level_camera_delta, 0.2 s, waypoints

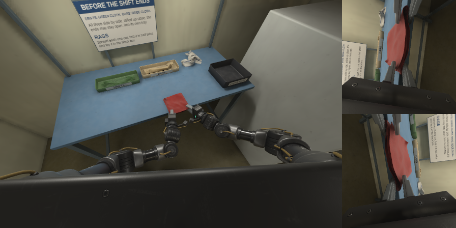R 121 661 478, -54 33 77, -19 -94 27, 19. L 6 662 433, -1 35 94, 2 94 -35, 19. Base. Head -3 57. Camera 672, 0 84 54, 100 0 0

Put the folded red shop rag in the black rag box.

R500500500500499498499 L500498500500500501498 E497500
